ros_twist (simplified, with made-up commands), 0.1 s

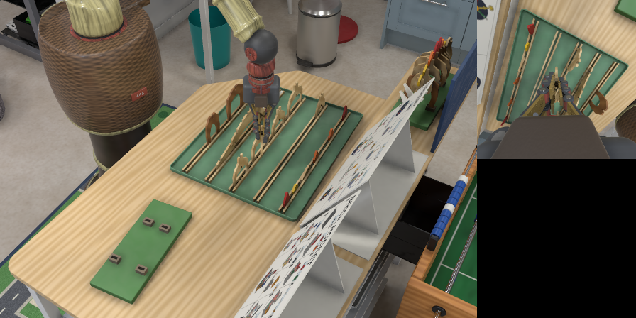R 688 78 161, 0 0 -100, -73 -68 0, 5. Base. Camera 1472 -710 1171, -53 47 -71, 69 72 -3

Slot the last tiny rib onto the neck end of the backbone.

twist: {linear: {x: -0.069, y: -0.047, z: 0.042}, angular: {x: 0.00, y: 0.05, z: 0.71}}
gripper: {position: 0.000}
cmd_vel: {linear: {x: 0.000, y: 0.000}, angular: {z: 0.00}}
